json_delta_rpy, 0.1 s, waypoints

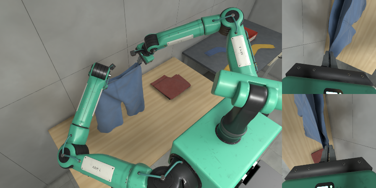R 698 -144 578, 50 1 -86, 86 -1 50, 3. L 705 158 553, 50 0 -87, -87 1 -50, 4. Base. Camera 7 396 1287, 51 -41 -76, -63 -78 -1

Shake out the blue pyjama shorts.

{"right": {"position": {"x": -0.2, "y": -0.1, "z": 1.2}, "rotation": {"roll": 0.0, "pitch": -0.1, "yaw": 0.0}, "grip": 0.04}, "left": {"position": {"x": 0.4, "y": -0.5, "z": 0.8}, "rotation": {"roll": 0.0, "pitch": -0.2, "yaw": 0.0}, "grip": 0.05}, "base": {"forward": 0.0, "left": -0.5, "turn_left": 0.0}}
